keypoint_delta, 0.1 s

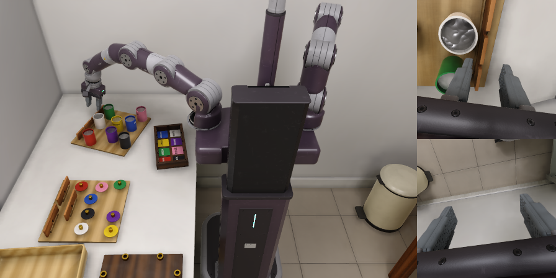R 454 960 1272, 0 100 0, -100 0 -1, 94. L -528 973 1317, -19 98 5, -94 -20 29, 41. Base. Camera 1072, 1 67 74, 100 -1 0

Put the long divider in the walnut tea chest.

R500500500500500500500500500 L500513502511501497488497505 B500500500
